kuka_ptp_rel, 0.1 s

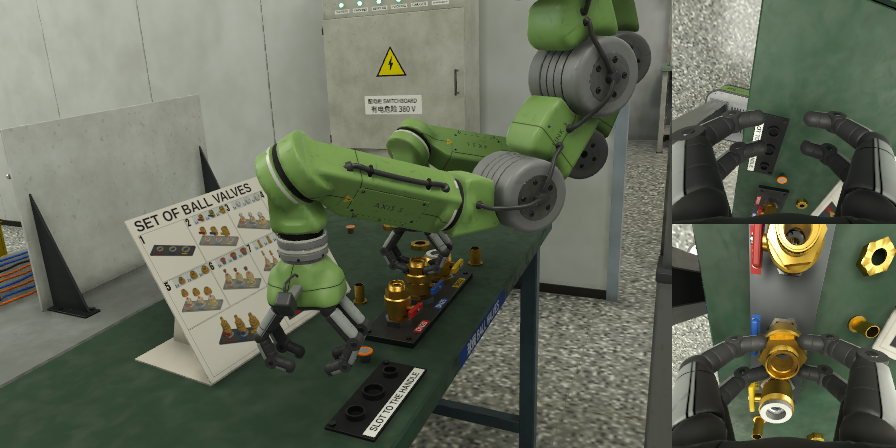R joints -32 -15 25 94 133 131 157, 357 -25 74, -1 0 -100, 99 13 -1, 29, tips 19 -24 130, 18 21 130, -18 21 130, -18 -23 131. L joints 49 -21 45 86 125 142 -91, 304 455 133, 0 0 -100, 97 23 0, 37, tips 19 27 130, 18 -26 131, -18 -26 130, -18 26 131. Torso joints 845. Base. Camera -84 1045 532, 48 -83 -29, -88 -48 -8

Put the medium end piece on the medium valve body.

R: PTP_REL {A1 -0.02, A2 0.00, A3 0.03, A4 -0.08, A5 0.05, A6 0.04, A7 -0.36}
R: GRIP(13.8)
R: SET_thumb({thumb_x 0.2, thumb_y -2.7, thumb_z 1.3})
R: SET_index({index_x 1.0, index_y 4.0, index_z 2.9})
R: SET_middle({middle_x 0.0, middle_y 3.0, middle_z 2.0})
R: SET_ring({ring_x 0.0, ring_y -3.5, ring_z 3.0})
